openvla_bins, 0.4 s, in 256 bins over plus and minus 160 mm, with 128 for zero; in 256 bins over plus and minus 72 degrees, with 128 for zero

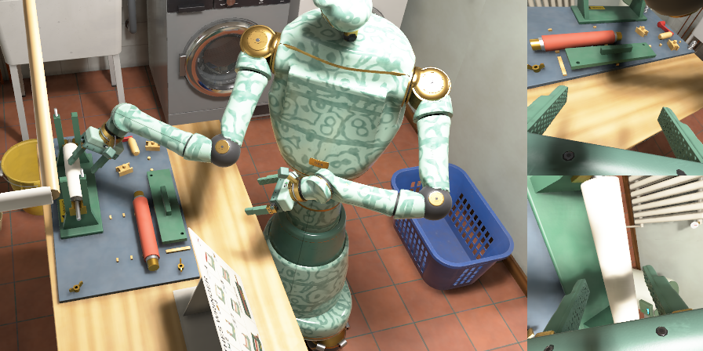R -524 -32 1907, -68 63 38, -66 -31 -68, 66. L -21 57 1843, -85 14 50, 29 -68 68, 110. Base. Camera 1532, 9 -69 -71

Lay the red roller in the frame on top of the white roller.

159 136 115 163 104 100 116 128 128 128 128 128 128 255 128 128 128
